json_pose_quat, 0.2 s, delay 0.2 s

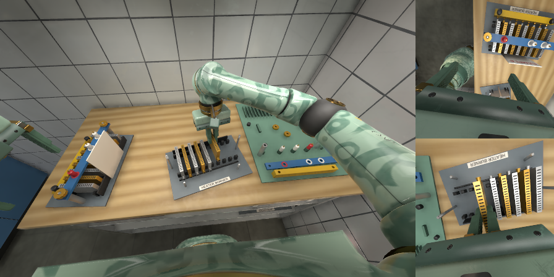R 452 -53 116, -17 -4 -99, -23 97 0, 11. L 301 344 248, 1 0 -100, 98 -18 1, 110. Base. Camera 152 -7 516, 61 -6 -79, -10 -100 0
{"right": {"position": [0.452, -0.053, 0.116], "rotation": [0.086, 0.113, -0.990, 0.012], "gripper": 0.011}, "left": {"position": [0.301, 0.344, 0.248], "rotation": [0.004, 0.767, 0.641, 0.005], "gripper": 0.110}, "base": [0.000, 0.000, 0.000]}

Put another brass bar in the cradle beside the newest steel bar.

{"right": {"position": [0.448, -0.049, 0.101], "rotation": [0.089, 0.116, -0.989, 0.008], "gripper": 0.000}, "left": {"position": [0.301, 0.343, 0.248]}}
